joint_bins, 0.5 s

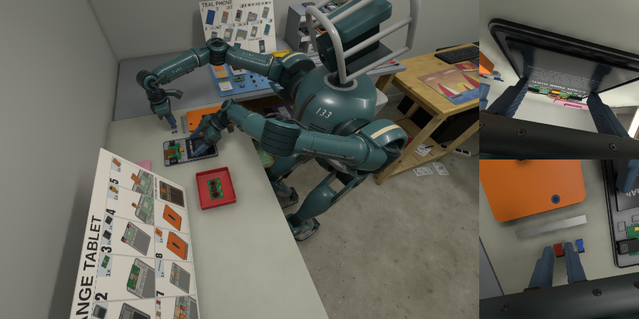R joints 106 40 -110 61 -69 96 -151, 545 -322 878, -18 4 -98, 17 99 1, 18. L joints 111 -15 -113 85 -118 68 -76, 497 -168 873, 74 -12 -66, 15 99 0, 86. Torso joints 253. Base. Camera 562 432 1516, -24 -56 -79, -91 41 -1

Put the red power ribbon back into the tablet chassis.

126 127 127 127 127 127 128 41 128 128 128 128 128 128 128 200 128 128 128 128
